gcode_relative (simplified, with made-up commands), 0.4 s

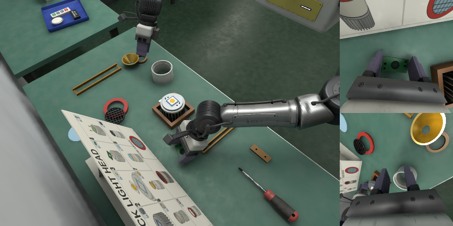R 573 -280 947, 42 7 -91, -68 -63 -37, 36. L 714 95 841, 48 -19 -86, -36 -93 0, 62. Base. Camera 917 358 1537, -32 -47 -82, -76 64 -7

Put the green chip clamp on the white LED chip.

T2 G91 G1 X-5.7 Y-7.3 Z29.1 A0.0 B0.0 C2.7 S57.9
